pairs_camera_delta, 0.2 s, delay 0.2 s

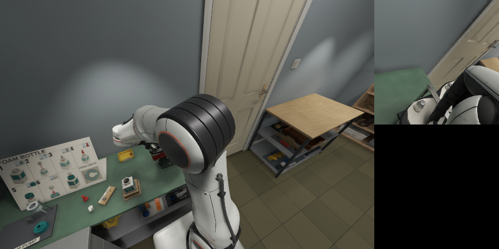R -185 143 795, 3 73 69, 55 -59 60, 0, tips 19 49 176, 24 80 178, 9 62 96, -14 57 86, -30 57 77. Base. Camera 835, 0 -76 -65

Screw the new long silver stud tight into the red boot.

position x=+0 y=+1 z=-2 rotation rx=-0.3 ry=+31.6 rz=+26.2 grip=-1 thumb thumb_x=+7 thumb_y=+19 thumb_z=-6 index index_x=+3 index_y=-20 index_z=-8 middle middle_x=+0 middle_y=+1 middle_z=-5 ring ring_x=+0 ring_y=+2 ring_z=-5 little little_x=+0 little_y=+1 little_z=-4 | base forward=+0 left=+0 turn_left=+0.0
